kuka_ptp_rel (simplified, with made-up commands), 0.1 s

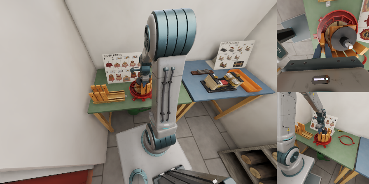R joints 3 15 -9 123 4 42 -93, 450 -72 210, 0 1 -100, 98 -20 0, 13. Torso joints 559. Base. Camera -6 127 763, 57 -19 -80, -32 -95 0

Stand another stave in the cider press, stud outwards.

PTP_REL {A1 0.27, A2 0.75, A3 0.11, A4 0.33, A5 0.22, A6 -1.07, A7 -0.35}
GRIP(0.0)
